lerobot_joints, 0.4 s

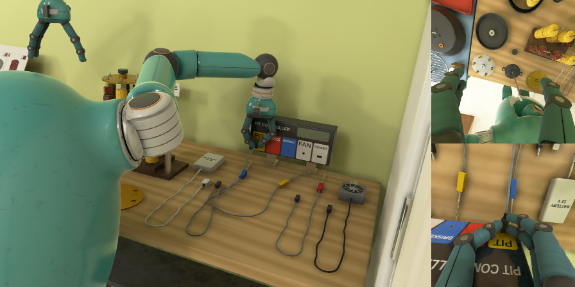R joints 132 8 108 88 81 89 26, 540 -413 895, 1 0 -100, 6 100 0, 4, tips 0 -9 144, 12 13 146, -12 12 147. L joints 147 70 -75 98 -55 110 -23, 430 163 1129, 0 0 -100, 0 -100 0, 126, tips 0 75 145, 12 -74 147, -12 -74 147. Torso joints 367. Base. Camera -621 -473 1319, 92 15 -35, 18 -98 6
{"right_j1.pos": 131.6, "right_j2.pos": 8.4, "right_j3.pos": 108.2, "right_j4.pos": 87.7, "right_j5.pos": 80.7, "right_j6.pos": 89.3, "right_j7.pos": 26.4, "right_grip.pos": 4, "right_thumb_x.pos": 0.0, "right_thumb_y.pos": -9.2, "right_thumb_z.pos": 143.9, "right_index_x.pos": 11.5, "right_index_y.pos": 12.8, "right_index_z.pos": 146.1, "right_middle_x.pos": -11.5, "right_middle_y.pos": 11.9, "right_middle_z.pos": 146.5, "left_j1.pos": 147.1, "left_j2.pos": 70.2, "left_j3.pos": -75.5, "left_j4.pos": 98.2, "left_j5.pos": -55.4, "left_j6.pos": 109.8, "left_j7.pos": -22.6, "left_grip.pos": 100, "left_thumb_x.pos": 0.0, "left_thumb_y.pos": 75.1, "left_thumb_z.pos": 145.4, "left_index_x.pos": 11.5, "left_index_y.pos": -74.0, "left_index_z.pos": 146.6, "left_middle_x.pos": -11.5, "left_middle_y.pos": -74.0, "left_middle_z.pos": 146.6, "t1.pos": 367.2, "forward.pos": 0.0, "left.pos": 0.0, "turn_left.pos": 0.0}

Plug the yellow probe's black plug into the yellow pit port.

{"right_j1.pos": 132.2, "right_j2.pos": 7.1, "right_j3.pos": 108.0, "right_j4.pos": 90.6, "right_j5.pos": 81.5, "right_j6.pos": 88.5, "right_j7.pos": 24.8, "right_grip.pos": 0, "right_thumb_x.pos": 0.0, "right_thumb_y.pos": 12.7, "right_thumb_z.pos": 130.8, "right_index_x.pos": 11.5, "right_index_y.pos": -6.3, "right_index_z.pos": 137.5, "right_middle_x.pos": -11.5, "right_middle_y.pos": -8.9, "right_middle_z.pos": 136.7, "left_j1.pos": 147.1, "left_j2.pos": 70.2, "left_j3.pos": -75.5, "left_j4.pos": 98.2, "left_j5.pos": -55.4, "left_j6.pos": 109.8, "left_j7.pos": -22.6, "left_grip.pos": 100, "left_thumb_x.pos": 0.0, "left_thumb_y.pos": 75.1, "left_thumb_z.pos": 145.4, "left_index_x.pos": 11.5, "left_index_y.pos": -74.0, "left_index_z.pos": 146.6, "left_middle_x.pos": -11.5, "left_middle_y.pos": -74.0, "left_middle_z.pos": 146.6, "t1.pos": 367.2, "forward.pos": 0.4, "left.pos": -0.2, "turn_left.pos": 0.0}
